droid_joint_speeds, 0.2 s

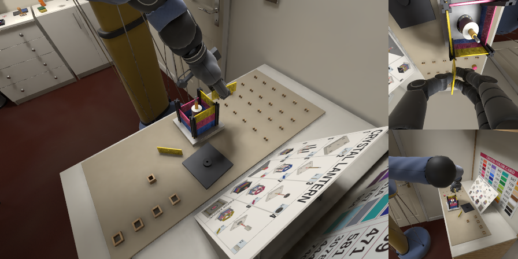R joints 101 59 -124 112 -39 7 -11, 720 -273 1074, 15 46 -88, -89 45 8, 0, tips 0 -11 176, 15 9 178, -15 10 177. Torso joints 929. Base. Camera 952 -676 1472, -41 45 -79, 80 60 -7

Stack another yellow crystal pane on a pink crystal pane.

[-0.04, 0.42, 0.13, 0.32, -0.24, 0.10, -0.44, 1.00, 0.000, 0.000, 0.000, 0.000, 0.000, 0.000, 0.000, 0.000, 0.000, 0.025, 0.000, 0.000, 0.00]
